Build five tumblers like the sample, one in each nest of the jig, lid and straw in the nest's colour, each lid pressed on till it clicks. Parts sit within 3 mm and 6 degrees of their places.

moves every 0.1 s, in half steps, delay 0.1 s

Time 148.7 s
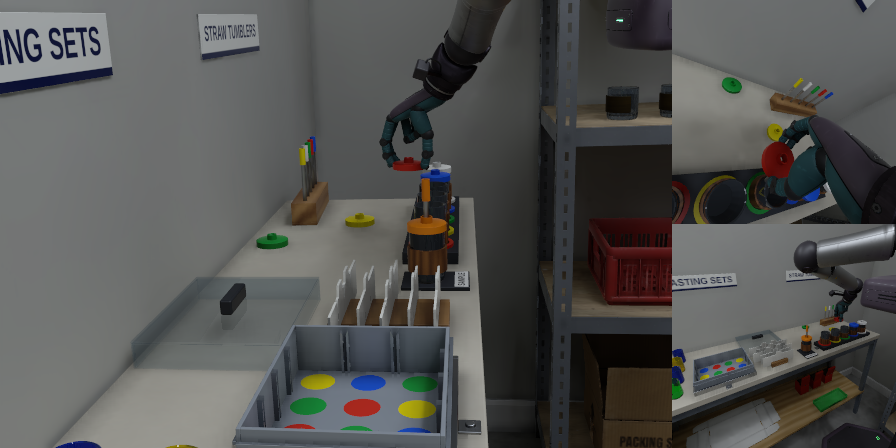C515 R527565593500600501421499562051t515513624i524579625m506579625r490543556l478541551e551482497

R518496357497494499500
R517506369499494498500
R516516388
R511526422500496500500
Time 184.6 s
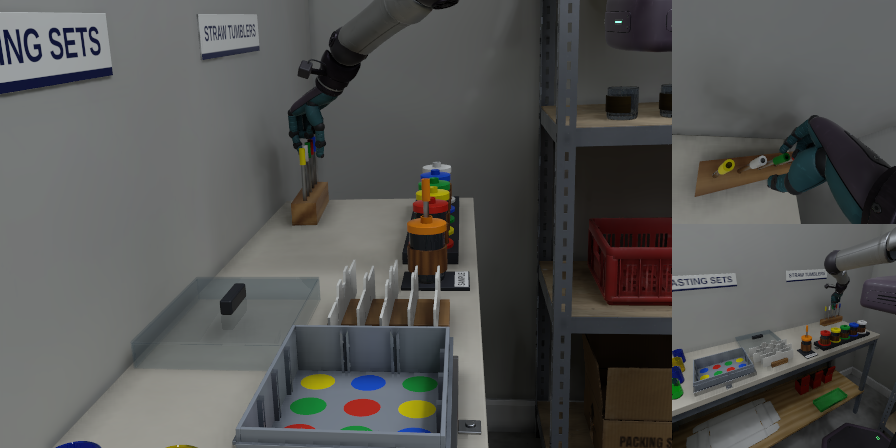C515 R479566648500600500424500565021t515519626i515565626m507543575r490540566l479539559e538487556

hold
R503498505
R503498510
hold
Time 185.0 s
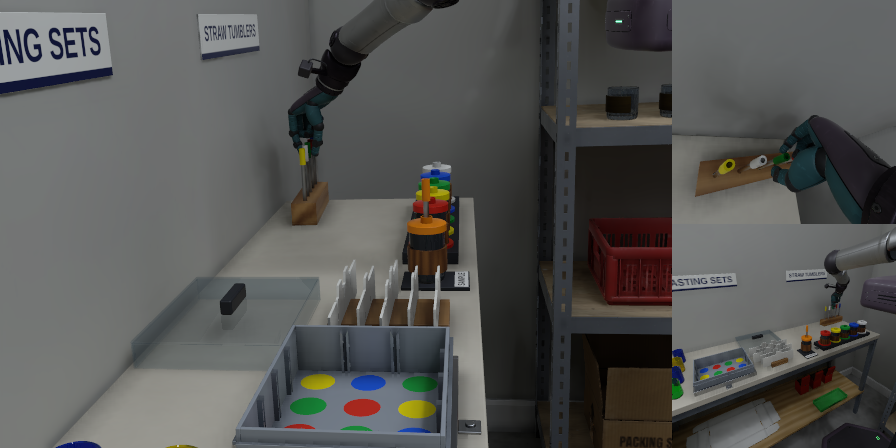C515 R479566648500600500424500565011t515528625i515565626m507543575r490540566l479539559e538487556

hold
hold
hold
hold
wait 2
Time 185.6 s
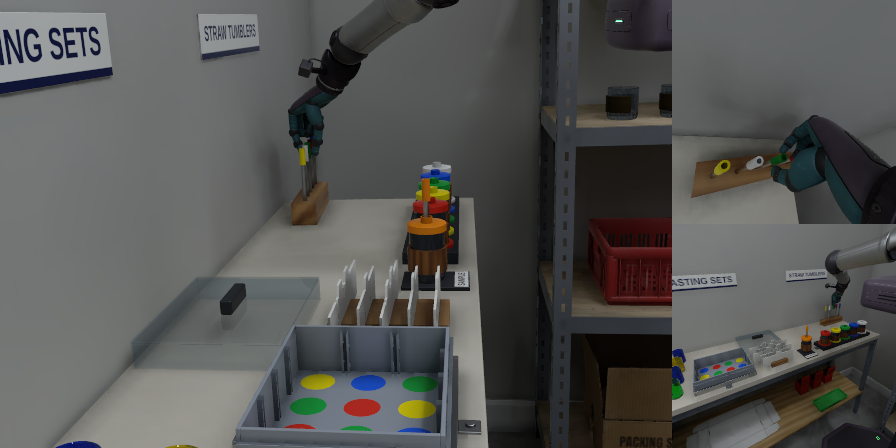C515 R479566649500600500424500565011t515528625i515565626m507543575r490540566l479539559e538487558

hold
hold
hold
Rt500497500i500503500
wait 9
R503486501
R503472501
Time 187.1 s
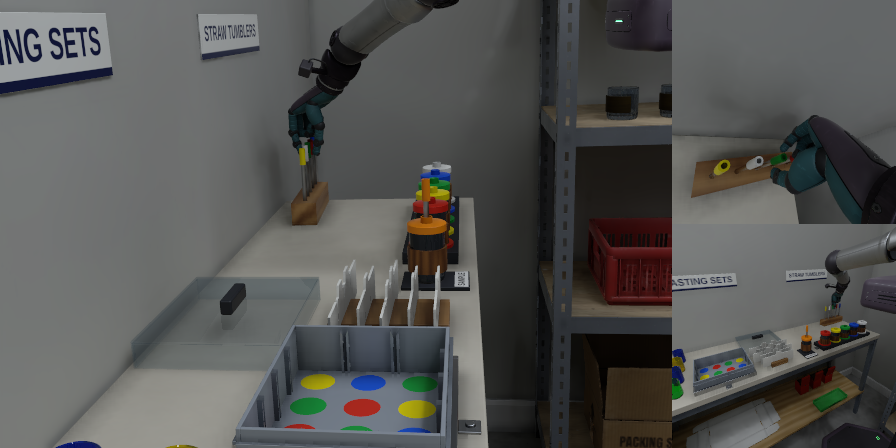C515 R479566649500600500424500565016t515525625i515568626m507543575r490540566l479539559e538487558

R503456501
R502450499
R502456499
R504470498
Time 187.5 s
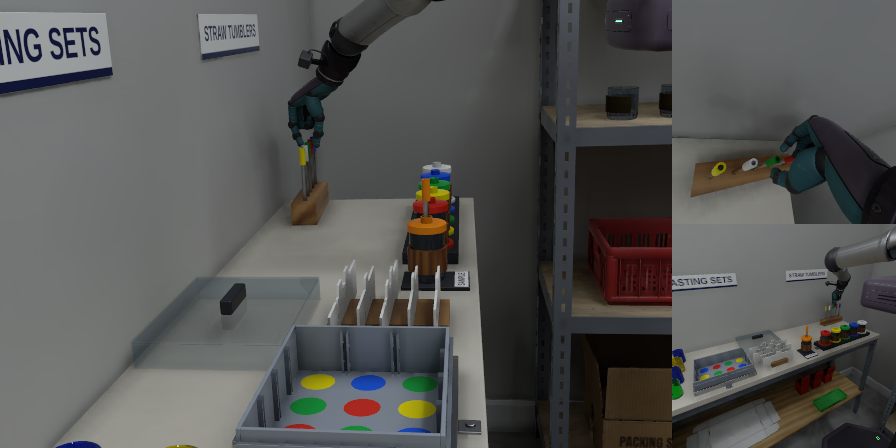C515 R480560649500600500424500565016t515525625i515568626m507543575r490540566l479539559e538484557

hold
R502492499
hold
hold
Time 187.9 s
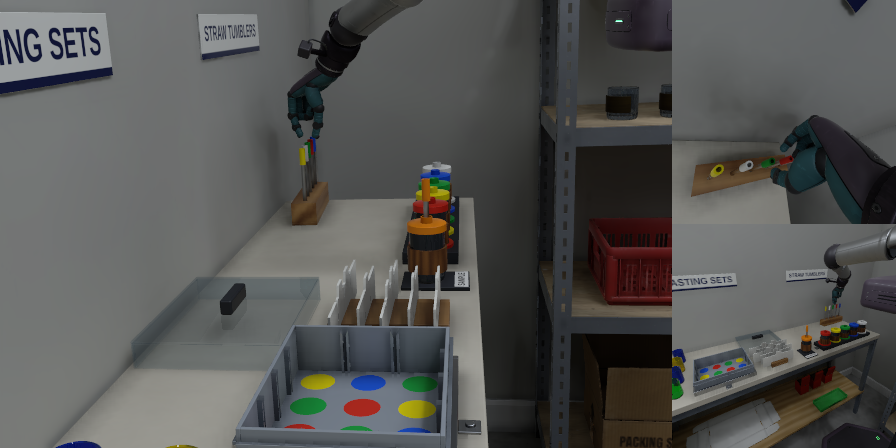C515 R480557649500600500424500565016t515525625i515568626m507543575r490540566l479539559e537481556

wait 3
R503500496t500506499i500495499m500500499
R501504493t501518495i502484495m500500497r500500498l500500498e501512493
R500512491t501509498i501492498m500500499r500500499l500500499
R501520493t502517494i503484494m500500498r500500498l500500498
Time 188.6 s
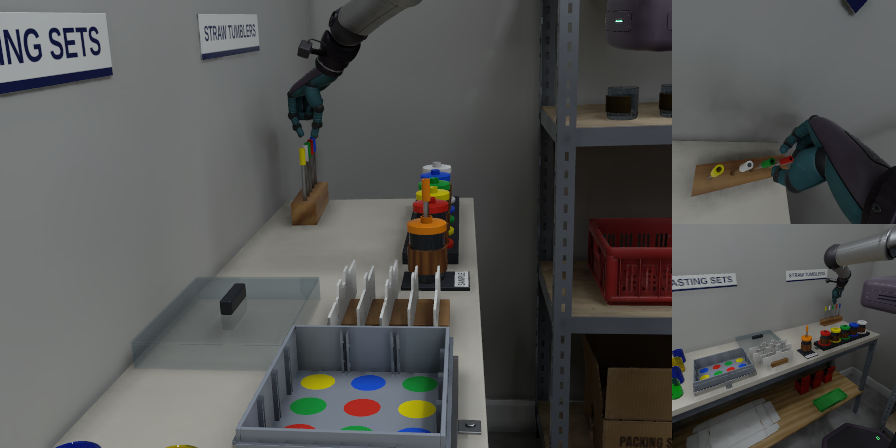C515 R480557649500600500424500565006t515532623i516562624m507543573r490540565l479539559e537482556

R503526496t499491503i498509503m500500502r500500501l500500501
R504532498
R503534501r500500502
R502530499
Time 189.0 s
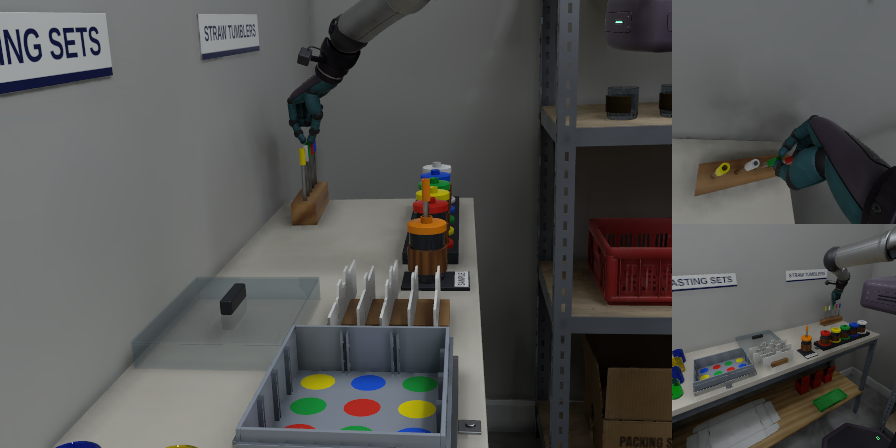C515 R479561648500600500424500565004t515533624i516562625m507543574r490540565l478539559e537484556

R502522499i500501500
R502514499
R502508499
hold
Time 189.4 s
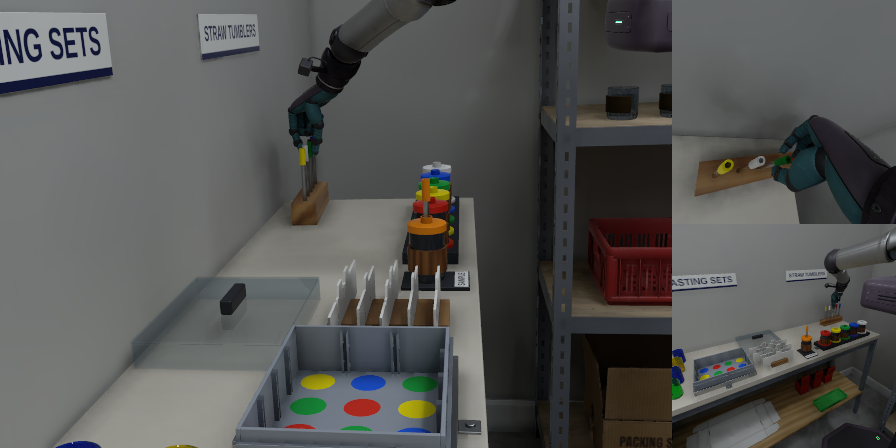C515 R479565648500600500424500565011t515528625i515565625m507543575r490540566l478539559e538486557

hold
hold
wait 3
R506498503t500506499i500496500
R510498506
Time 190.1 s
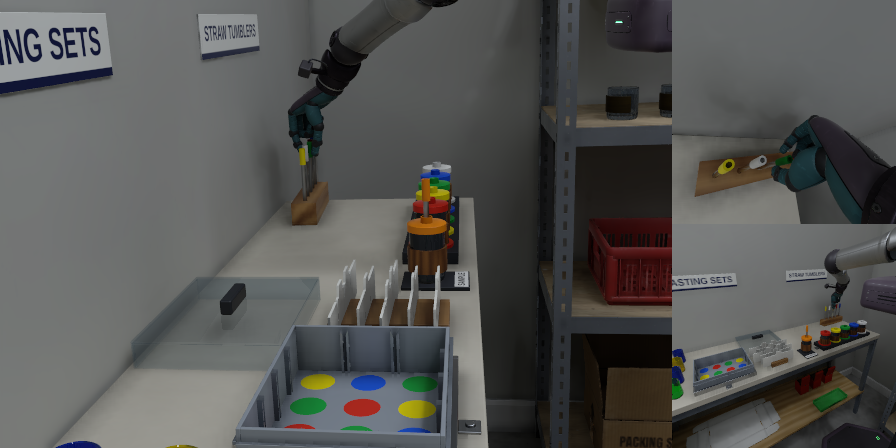C515 R479566648500600500424500565011t515529625i515565625m507543575r490540566l478539559e538486557

R511498508t500506500i500496500
Ri500496500
Rt500503500i500496500
Rt500504500i501495500
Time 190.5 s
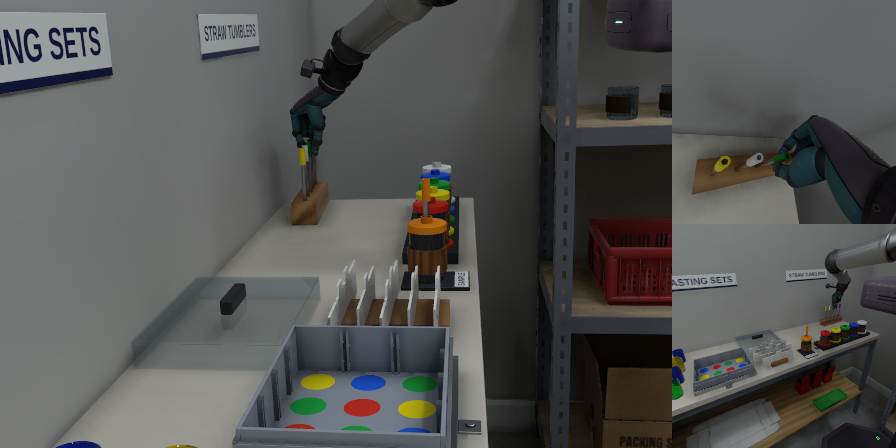C515 R480566649500600500424500565002t515535625i516560625m507543575r490540566l478539559e538486557

Rt500502499i500498499
Rt501506498i501494498m500500498r500500498l501500499
Rt501507498m500500497r500500497l501500497
Ri501494498m500500497
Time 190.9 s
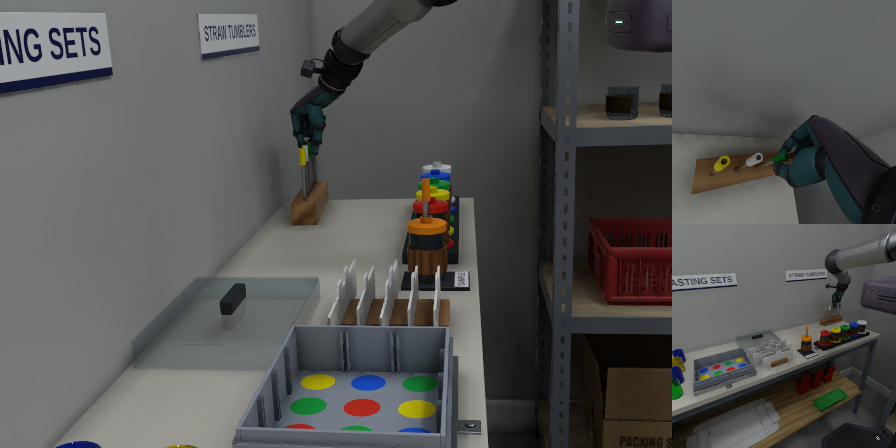C515 R481566649500600500424500565000t515536624i516559625m507544574r490540565l479539559e538486557

Rm500500497r500500497
Rm500500497r500500497l500500498
R502488499m500500497l500500498
R502468499m500500497r500501497l500501498e498490492
R502446499e497478486
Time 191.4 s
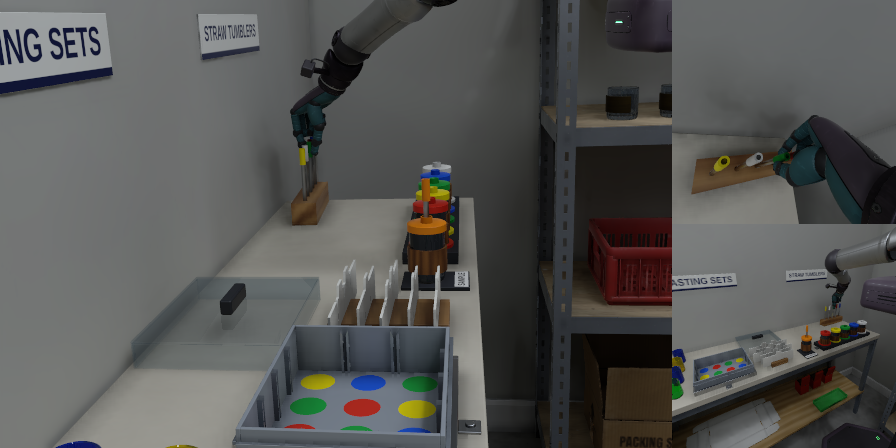C515 R481566649500600500424500565000t515536624i516558625m507544569r490540561l479539555e538486557

R504428498502500499500m500500497l500501499e494468485
R516420487e492458468
R539418466r499501499l500501499e490450442
R565424443e492448412
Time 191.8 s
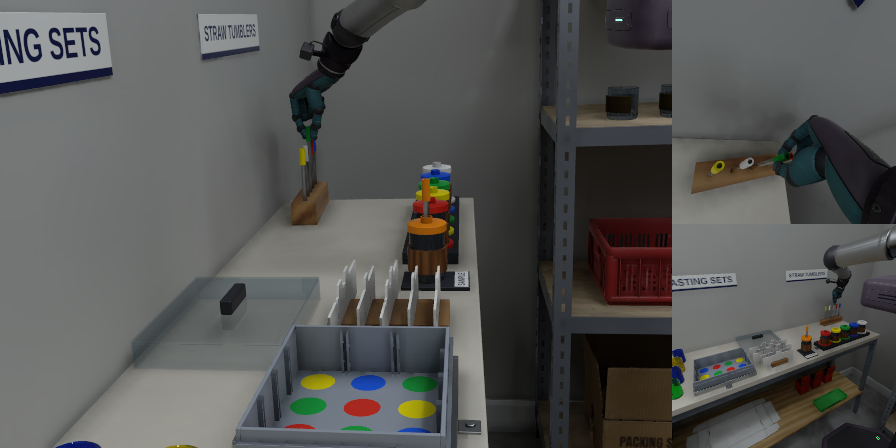C515 R481556649500600500424500565000t515536624i516558625m507544566r490541559l478540554e537482554

R588432422502498499500e496452394
R602444411
R609452407501500497500
R611458406501500497500e517458390
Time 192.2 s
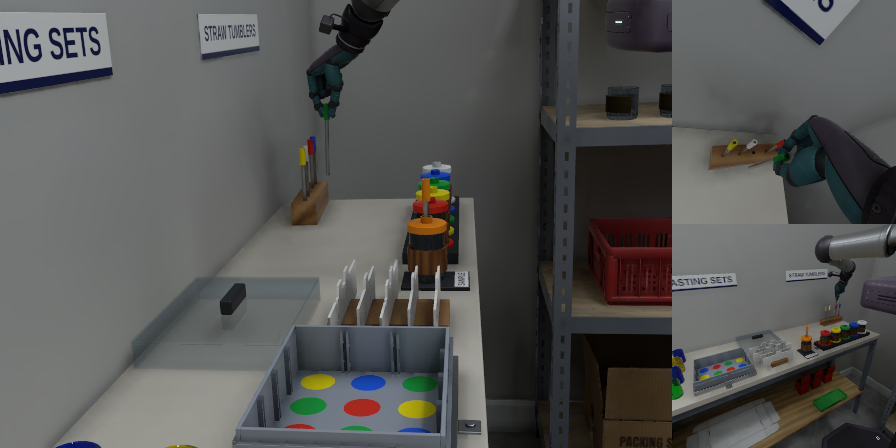C515 R493545639500600502424499564000t515536624i516558625m507544566r490542558l478541553e536473539

R613460405e522466396
R613460405500500496500e528470398
R613458405e532468402
R613460405501500497500e539468401
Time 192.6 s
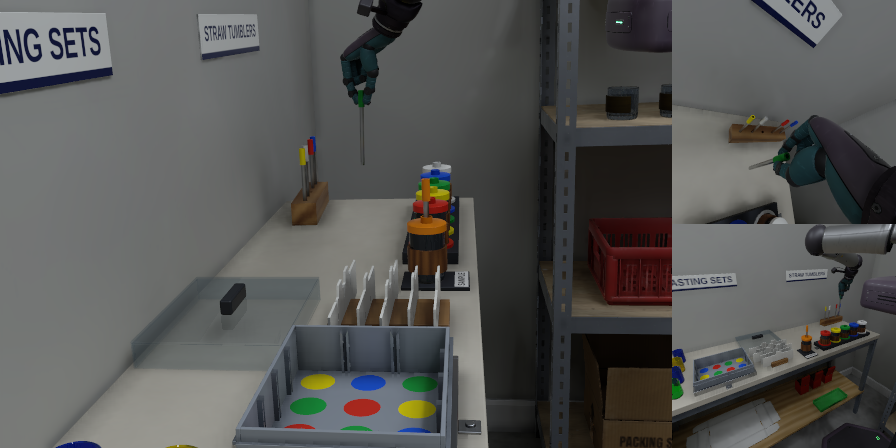C515 R510538623501600502424499565000t515536624i516558625m507544566r490542558l478541553e539467521

R613462405501500497500e544468403
R609470410e546474411
R599482417e545482418
R579498434
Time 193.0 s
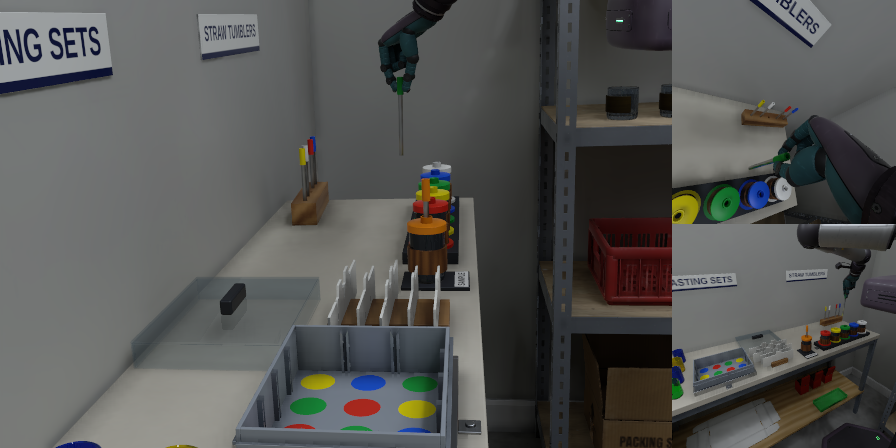C515 R528532608502600503424500565000t515536624i516558625m507544566r490542558l478541553e546462506

R555514458
R532520479
R514516493
R506508499499500498500
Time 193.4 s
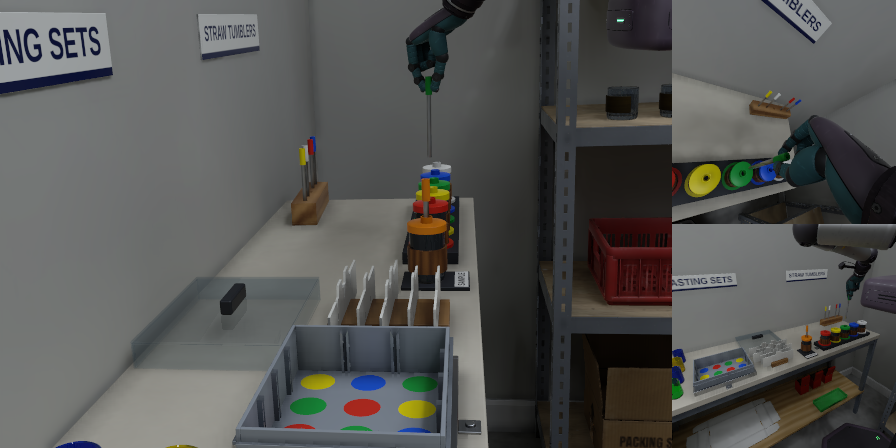C515 R538533599503600503424500565000t515536624i516558625m507544566r490542558l478541553e551462498

hold
hold
hold
hold
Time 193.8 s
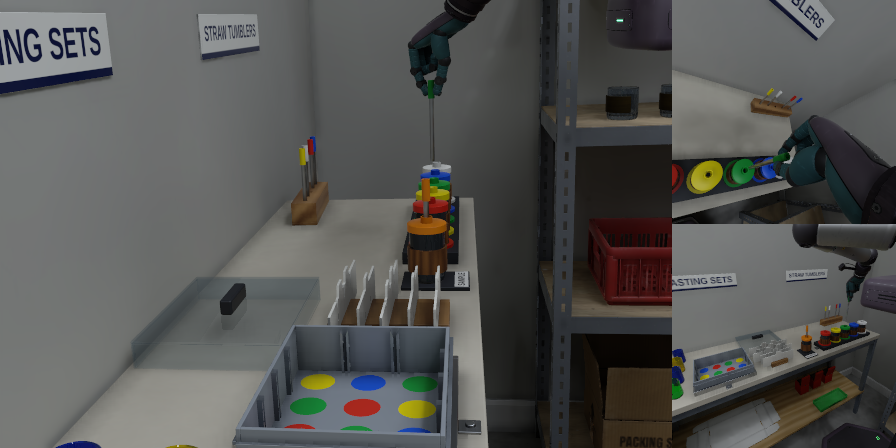C515 R538534599503600503424501565000t515536624i516558625m507544566r490542558l478541553e551463497

hold
hold
hold
R502500504
R502502504
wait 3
R505508502503500501500
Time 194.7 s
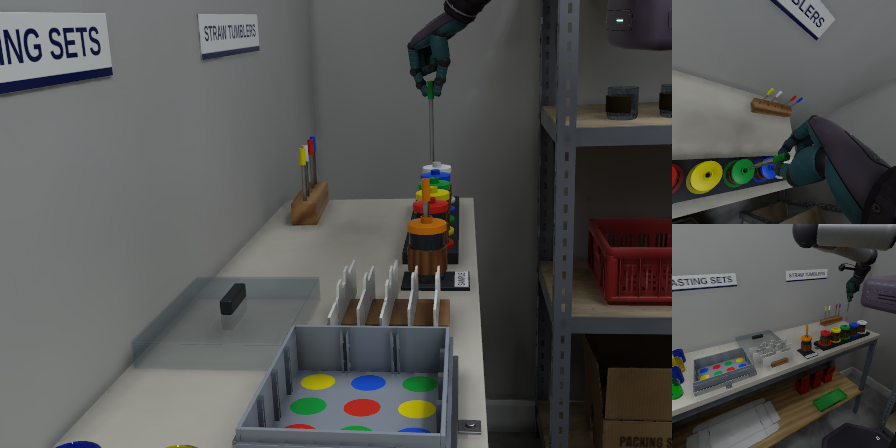C515 R538534599504600503424501565000t515536624i516558625m507544566r490542558l478541553e551463498

R505520502
R504532500
R504538500
R503538501
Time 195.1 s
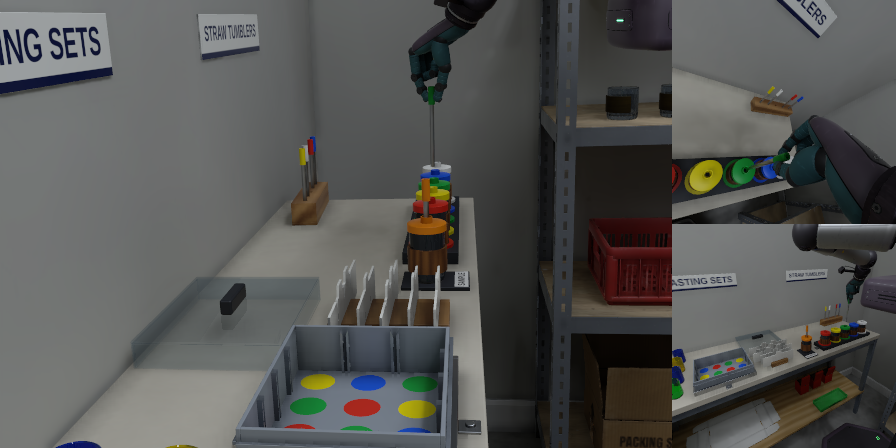C515 R539537599503600504424500565000t515536624i516558625m507544566r490542558l478541553e551465497

R504536503
R504540503
R503546501
R503556501
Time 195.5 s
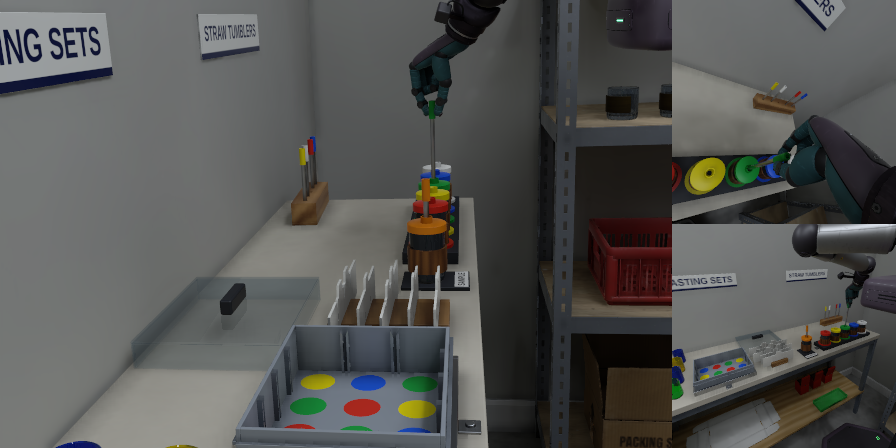C515 R539544599503600504424500565000t515536624i516558625m507544566r490542558l478541553e550470498

R503564501e502556499
R504570503
R504570503
R503564501
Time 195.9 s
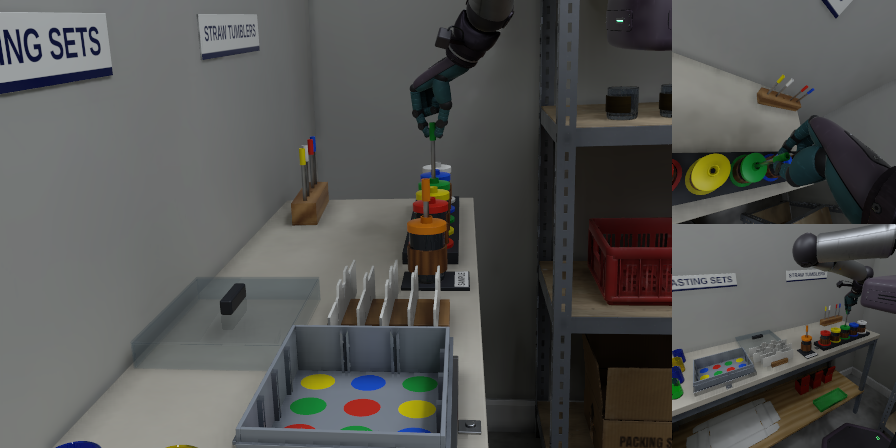C515 R539554599503600504424500565000t515536624i516558625m507544566r490542558l478541553e550478498

R501554502500500500500
R501540502
R501528502
hold
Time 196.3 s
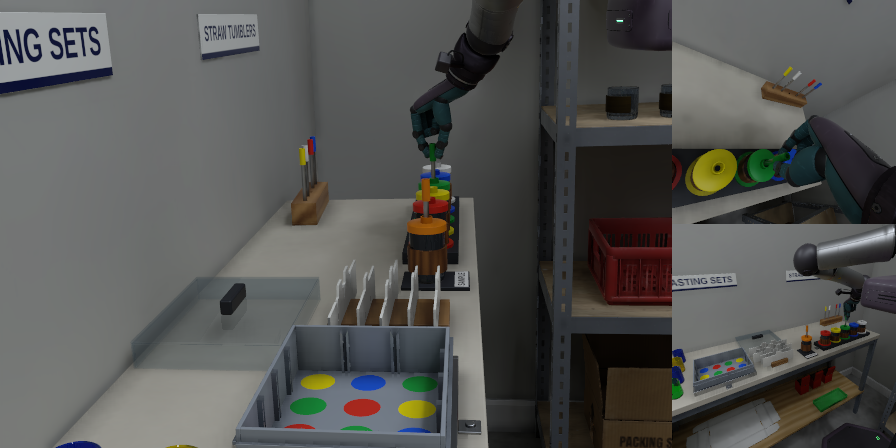C515 R539563599503600504424500565000t515536624i516558625m507544566r490542558l478541553e551485499

hold
hold
R503500501
hold
hold
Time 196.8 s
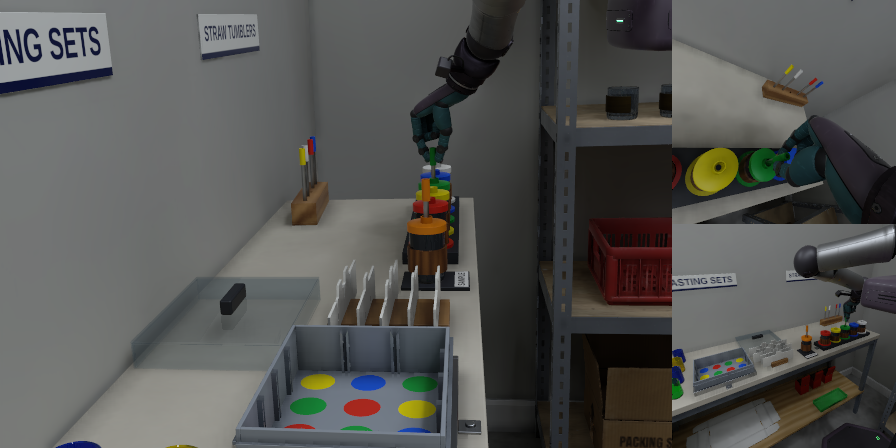C515 R539564599503600504424500565000t515536624i516558625m507544566r490542558l478541553e551486499

R503498501t500503499i500497499
R501496502t500501500i500499500
R501494502t500498500i500502500
R502490504t500496500i499504500
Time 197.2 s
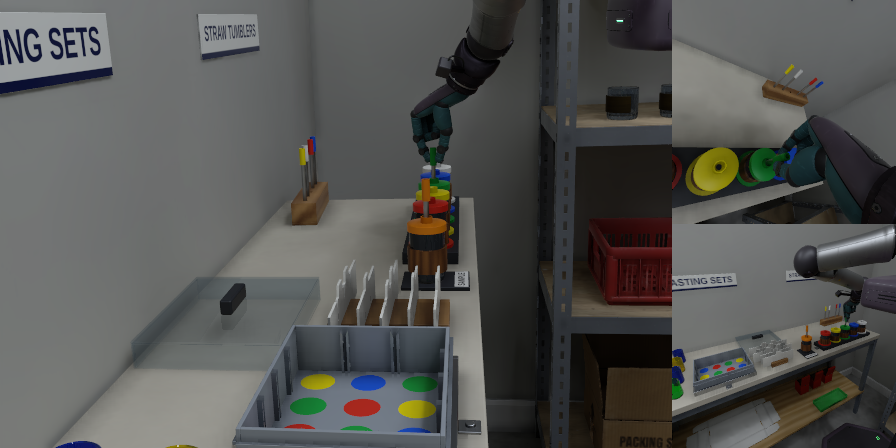C515 R539564599503600504424500565001t515535625i516559625m507544566r490542558l478541553e551486499

R504478503t500490500i499510500m500500502r500500502l500500501
R500462504i499508500r500500503
R483444520i500505500r500500504l501497503
R461434543498500501500m499500502l501498504
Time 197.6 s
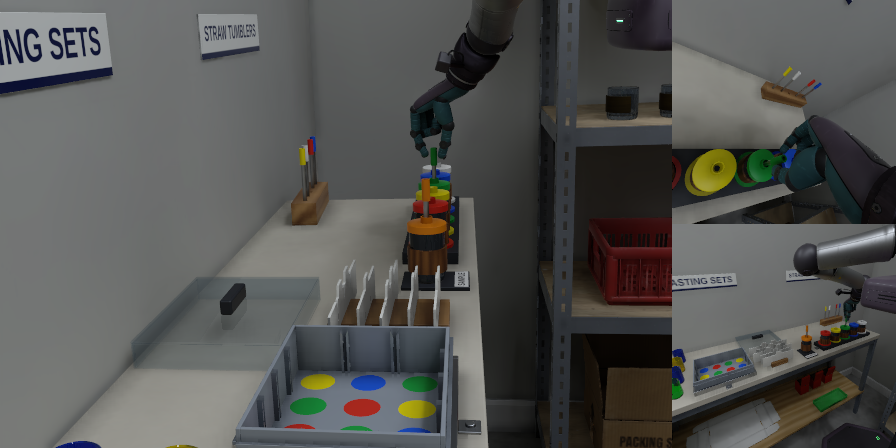C515 R539561599503600504424500565013t515527625i515567625m507544567r490542560l478541554e551484499

R437444569r500500502l500499502
R421462586498500501500m500500502r500500502l500500502
R410480596m500500502r500500502l500500502e458486592
R406490601499500503500m500500502e461494595
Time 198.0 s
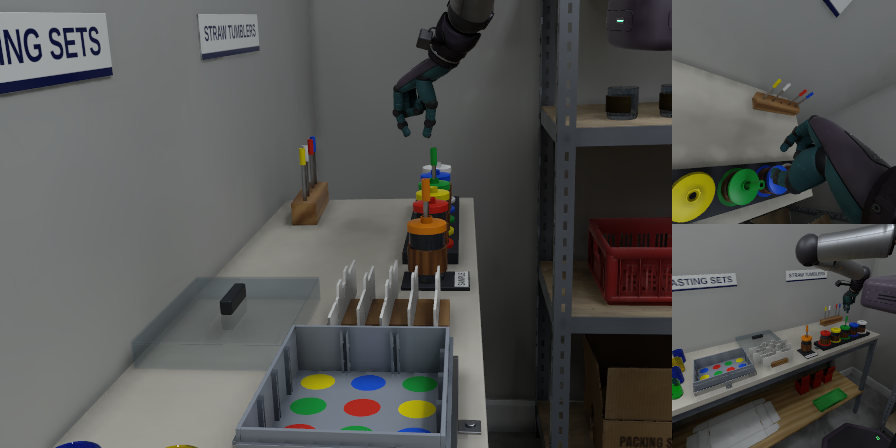C515 R530552608503600503424500565016t515525625i515569625m506544569r490541563l478539557e545477507

R404494602499500503500m500500502r500499501l501500502e466502599
R404496602m500500502r500499501e470502603
R404498602499500503500m500500502e475504608
R404498602499500503500m500500502e480506609
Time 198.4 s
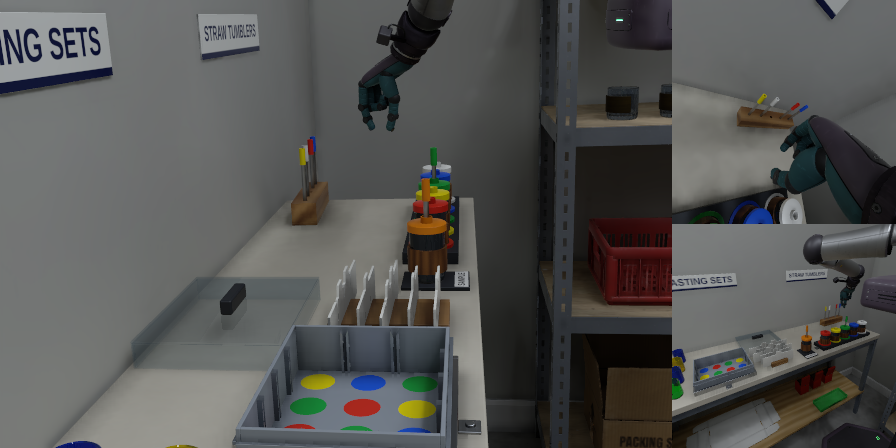C515 R514551624503600502424501564016t515525625i515569625m506543571r490541565l479539559e539476523

R404496602497500504500m500500502e487508608
R404496602
R405500599
R407504598500500504500
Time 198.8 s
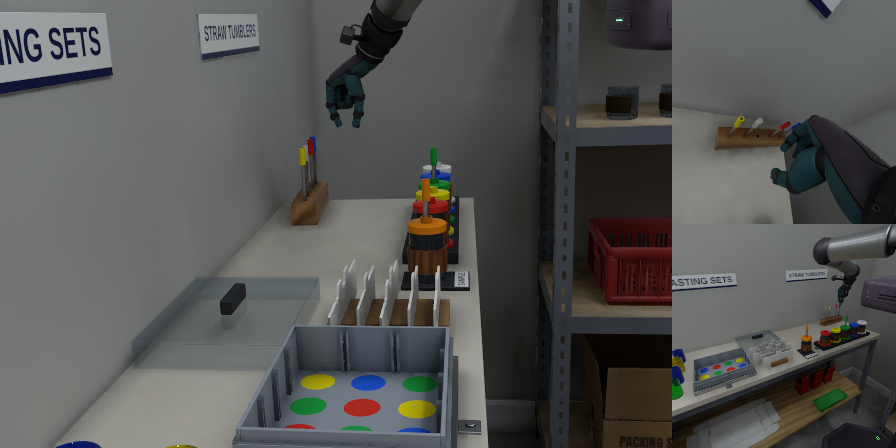C515 R498551640502600501424501564016t515525625i515569625m506543573r490541566l479539560e536477541

R417512588e512528613
R430520573e516536600
R453528549
R471530526
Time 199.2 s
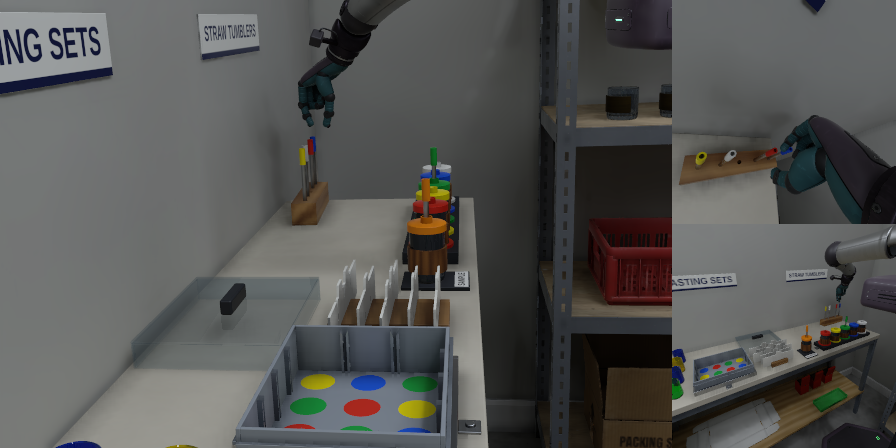C515 R484553655501600500423500564016t515525625i515569625m506543574r490541566l479539560e538480559

R488524511
hold
hold
hold
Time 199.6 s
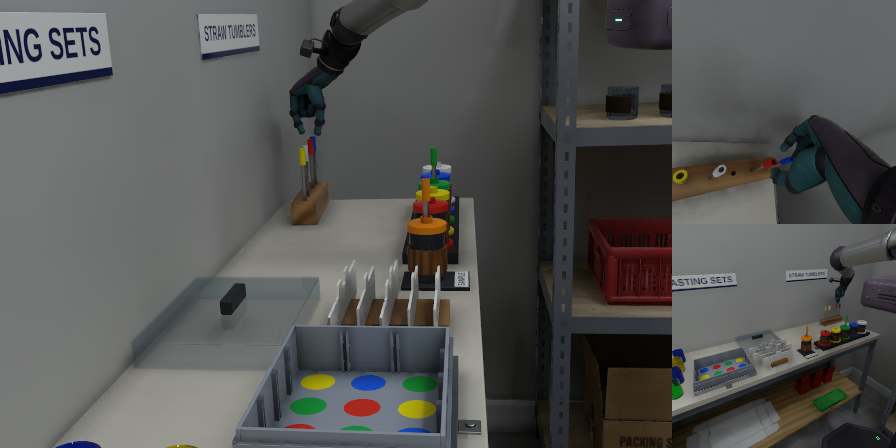C515 R480557658500600501423500564016t515525625i515569625m506543574r490541566l479539560e539483565

hold
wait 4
R503496496
hold
hold
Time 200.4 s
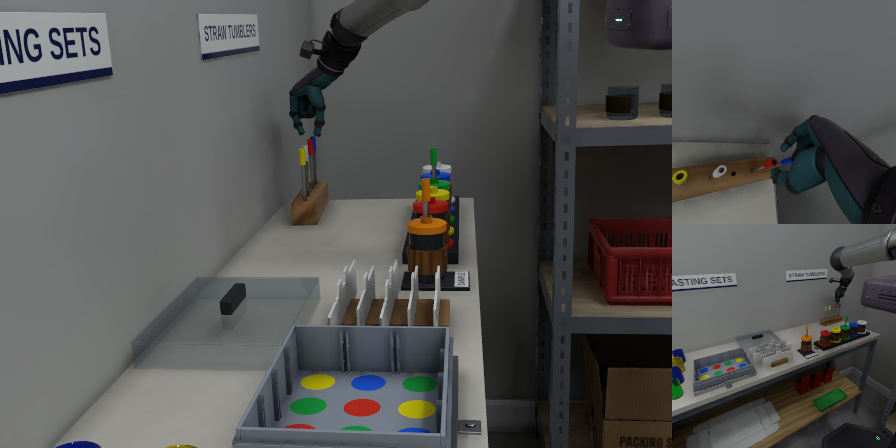C515 R480557658500600501424500564016t515525625i515569625m506543574r490541566l479539560e539483565

hold
hold
R504508500t500504499i500497499
R504518500498500501500t501508499i501494499m500500498r500500498l500500498
R506530499t500503500i500498500m500500501r500500501l500500499
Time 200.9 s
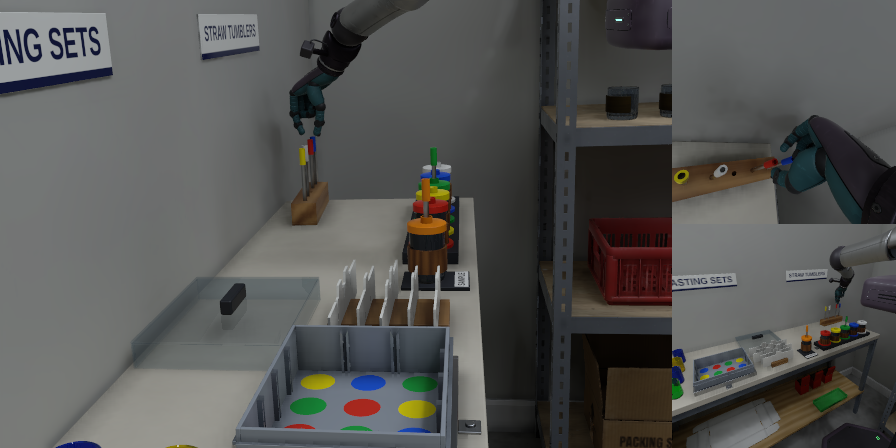C515 R480557658500600501424500564013t515527624i515567625m506543574r490541566l479539560e539483565

R504536498t500505499i500496499m500500499r500500499l500500499
R504536498t500499500i500501500m500500501r500500501l500500501
R502530499t500504499i500496499m500500499r500500499l500500499
R503522501t500499500i500501500m500500501r500500501l500500501
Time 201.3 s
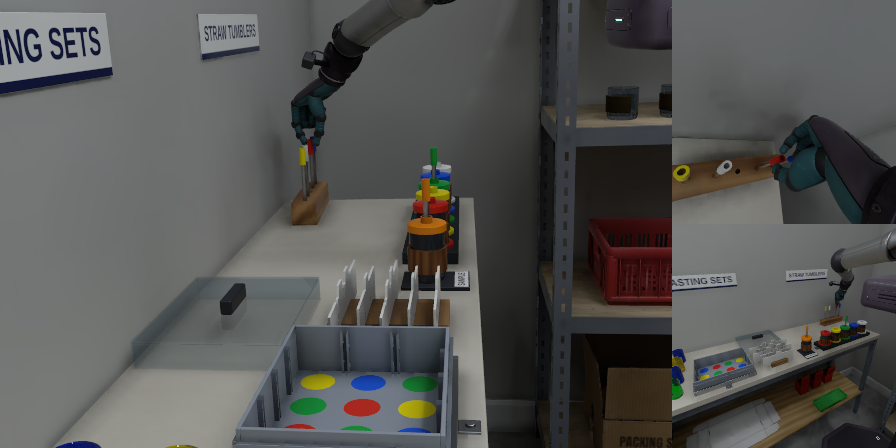C515 R481563658500600500424500564008t515531624i516564624m507543573r490540565l478539559e540485566

R504516500t500504499i500497499m500500499r500500499l501500499
Rt499496501i499502501m500501501r500500501l501500501
Rt500496501
Rl500500501
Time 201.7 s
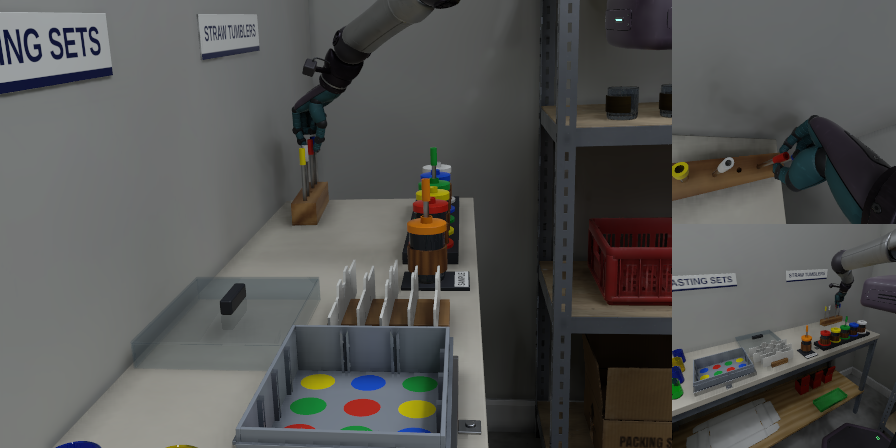C515 R481566658500600500424500564007t515531624i515564625m507543573r490540565l479539559e540487567

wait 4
Rt500505500i501496500
R500498500
Rt500505500i501496500
Rt500504500i500496500
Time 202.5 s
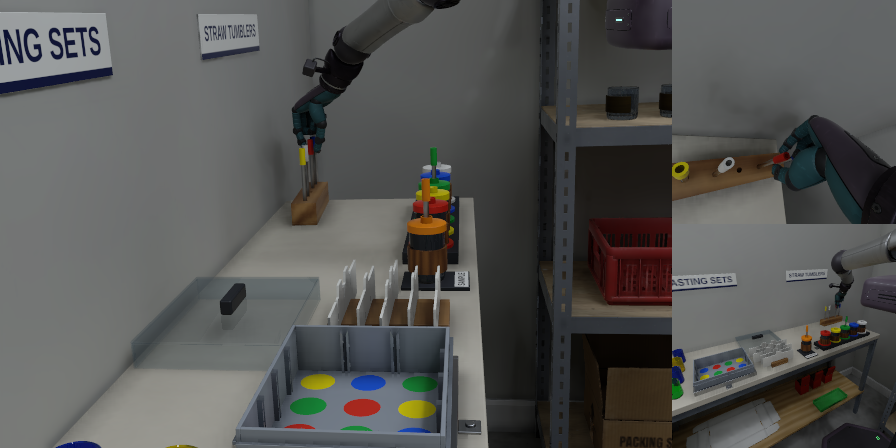C515 R481566658500600500424500564007t515532624i516563625m507544574r490540566l479539559e540487567

R502498499t500504500i500496500
Rt500504500i500496500
Rt500501499i500498499
Rt500505498i501494498m500500499r500500498l500500499
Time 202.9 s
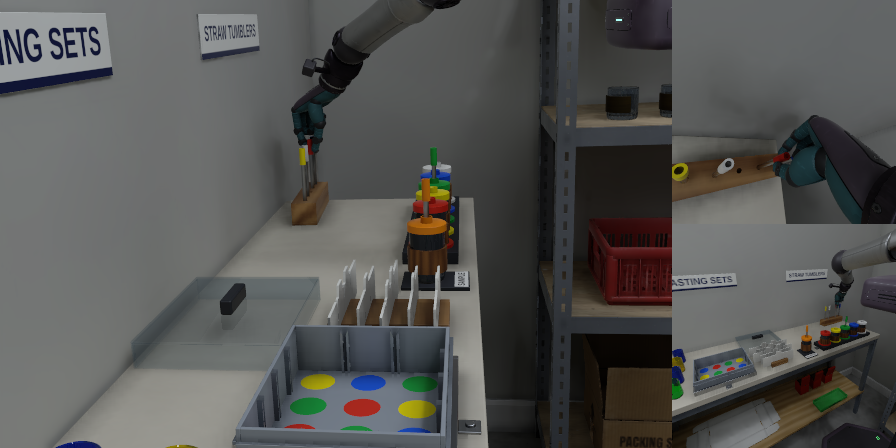C515 R481566658500600500424500564002t515535625i516559626m507544574r490540566l479539559e540487567

Rt500506498m500500497r500500497l501500497
hold
Rt501506498m500500497r500500497l501501497
Rm500500497r500500497
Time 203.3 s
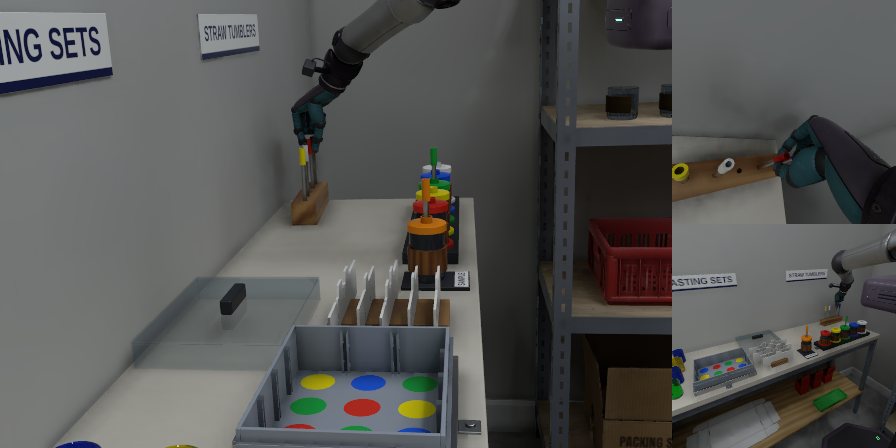C515 R480566658500600500424500564001t515535624i516558625m507544571r490540563l479539557e540487567

Rm500500497l500500498
Rm500500497r500501497l500500498
hold
Rm500500497l500501499
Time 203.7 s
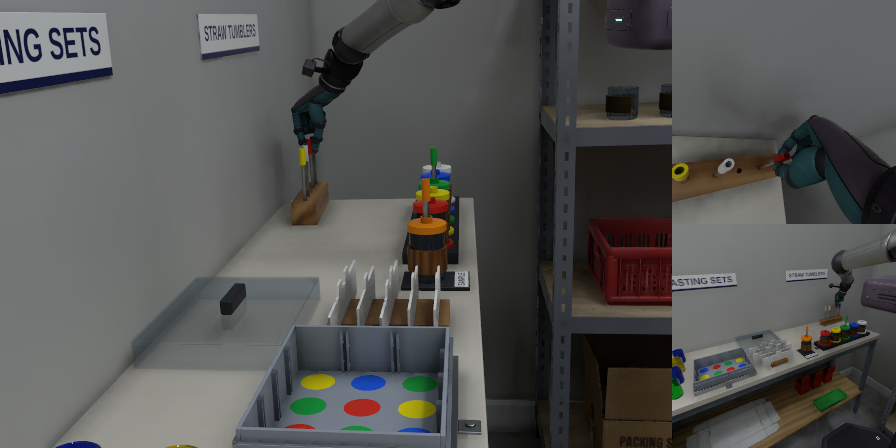C515 R481566658500600500424500564001t515536624i516558625m507544568r490541560l479539554e540487567

hold
hold
R502478499e498498496
R502458499e495486491
R502434499e493474486
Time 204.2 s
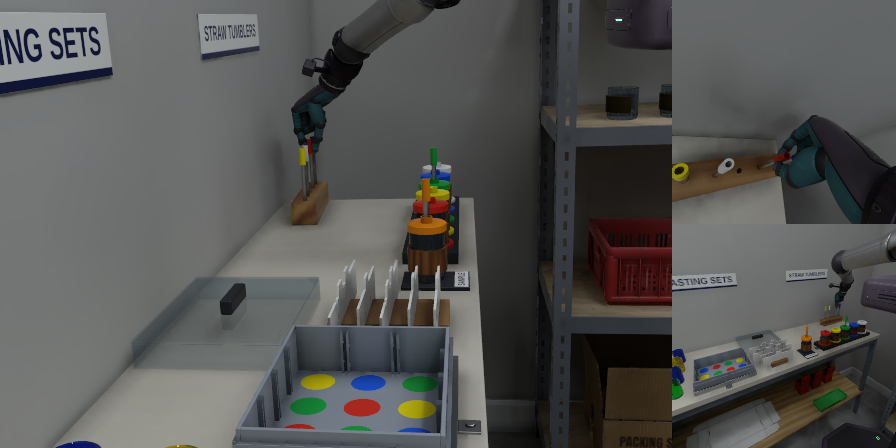C515 R481565658500600500424500564001t515536624i516558625m507544565r490541559l478540553e540487567

R505424493
R518420470
R534424439500498500500
R549436407e481452386
